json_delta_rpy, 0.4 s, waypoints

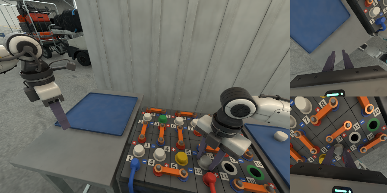R 357 -260 39, 0 0 -100, -89 -45 0, 37. L 500 242 151, 0 0 -100, -77 -64 0, 30. Base. Camera 158 -12 464, 83 -11 -54, -13 -99 0

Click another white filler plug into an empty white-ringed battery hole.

{"right": {"position": {"x": 0.0, "y": 0.0, "z": -14.0}, "rotation": {"roll": 0.1, "pitch": -0.2, "yaw": -0.2}, "grip": 0.21}, "left": {"position": {"x": -0.2, "y": -1.0, "z": 0.0}, "rotation": {"roll": 0.0, "pitch": -0.1, "yaw": 0.0}}}
